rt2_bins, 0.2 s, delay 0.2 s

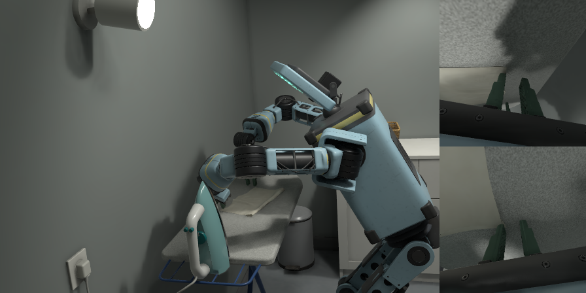R 498 -174 904, -3 -21 -98, 97 -26 3, 24. L 563 101 907, 8 -66 -74, 91 -25 32, 24. Camera -11 1803 1552, 30 -93 -22, -95 -29 -9

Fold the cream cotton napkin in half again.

0 129 128 141 128 125 117 199 125 130 143 125 125 130 200
